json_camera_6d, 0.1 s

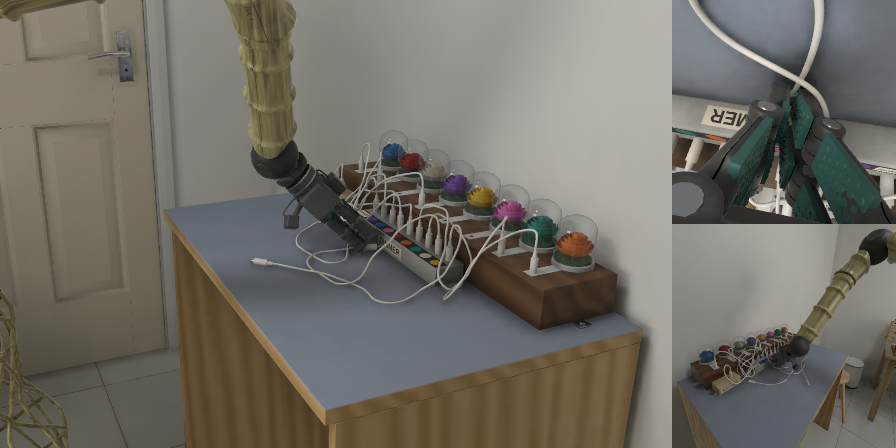R 49 23 1532, 69 64 34, -13 -35 93, 5. Base. Camera 591, 1 -94 -35
{"arm": {"position": [0.049, 0.023, 1.532], "rotation": [-0.711, 0.685, 0.162, -0.128, -0.352, 0.927], "gripper": 0.005}, "base": [0.000, 0.000, 0.000]}

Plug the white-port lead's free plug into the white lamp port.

{"arm": {"position": [0.049, 0.025, 1.533], "rotation": [-0.711, 0.685, 0.160, -0.129, -0.351, 0.927], "gripper": 0.000}, "base": [0.000, 0.000, 0.000]}
